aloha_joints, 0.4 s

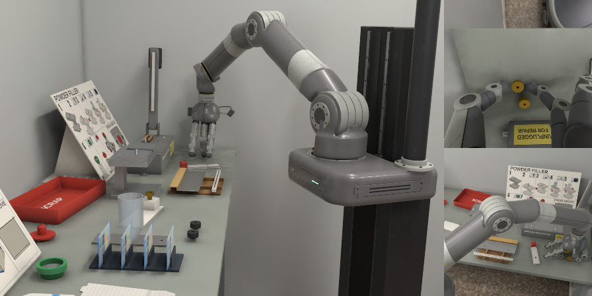R joints 78 53 -1 67 -18 72 -164, 200 -675 25, 1 2 -100, 43 90 2, 36, tips 0 -32 176, 30 120 161, 0 27 178, -30 124 157. Torso joints 691. Base. Camera 819 1273 493, -32 -92 -22, -94 33 2
[1.361, 0.917, -0.021, 1.169, -0.313, 1.258, -2.866, 0.24, 0.000, -0.032, 0.176, 0.030, 0.120, 0.161, 0.000, 0.027, 0.178, -0.030, 0.124, 0.157, 0.691, 0.000, 0.000, 0.000]

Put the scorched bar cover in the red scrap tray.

[1.360, 0.879, -0.023, 1.149, -0.336, 1.331, -2.891, 0.22, 0.000, -0.030, 0.176, 0.030, 0.123, 0.158, 0.000, 0.027, 0.178, -0.030, 0.125, 0.157, 0.691, 0.000, 0.000, 0.000]
